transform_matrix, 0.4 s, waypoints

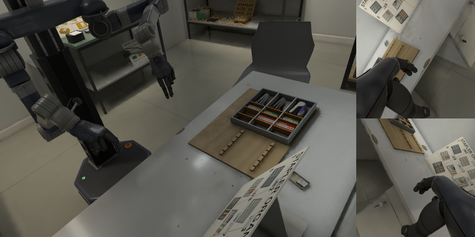R 526 -140 839, 20 -2 -98, 82 56 16, 79, tips 15 1 124, 24 94 126, 6 98 125, -10 40 66, -21 39 59. L 473 207 885, 0 10 -99, -92 39 4, 81, tips 15 -1 124, 23 -96 125, 6 -97 125, -10 -41 66, -22 -39 59. Base. Camera 1182 -319 1397, -62 49 -61, 71 69 -16
right matrix: -0.543 0.816 0.199 0.526 0.830 0.557 -0.019 -0.140 -0.127 0.155 -0.980 0.839; gripper: 0.079; thumb: 0.015 0.001 0.124; index: 0.024 0.094 0.126; middle: 0.006 0.098 0.125; ring: -0.010 0.040 0.066; little: -0.021 0.039 0.059
left matrix: -0.397 -0.918 0.004 0.473 -0.913 0.395 0.104 0.207 -0.097 0.037 -0.995 0.885; gripper: 0.081; thumb: 0.015 -0.001 0.124; index: 0.023 -0.096 0.125; middle: 0.006 -0.097 0.125; ring: -0.010 -0.041 0.066; little: -0.022 -0.039 0.059
base: 0.000 0.000 0.000

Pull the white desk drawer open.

right matrix: -0.647 0.522 0.555 0.532 0.642 0.766 0.027 -0.183 -0.411 0.374 -0.831 0.784; gripper: 0.042; thumb: 0.015 0.021 0.124; index: 0.024 0.075 0.125; middle: 0.006 0.078 0.125; little: -0.021 0.039 0.058
left matrix: -0.751 -0.654 0.097 0.538 -0.609 0.741 0.283 0.282 -0.257 0.153 -0.954 0.873; gripper: 0.043; thumb: 0.015 -0.021 0.124; index: 0.023 -0.077 0.126; middle: 0.006 -0.077 0.126; little: -0.022 -0.039 0.060
